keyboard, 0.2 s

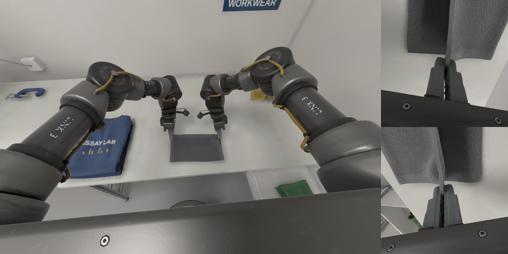R 155 637 387, 20 91 -36, -1 37 93, 3. L -102 637 383, 0 94 -35, 1 -35 -94, 4. Base. Head -5 55. Camera 1454, 0 82 57, 100 0 0

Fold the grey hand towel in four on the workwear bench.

R> f11 w9 k1 x2 L> f11 w8 k1 z2
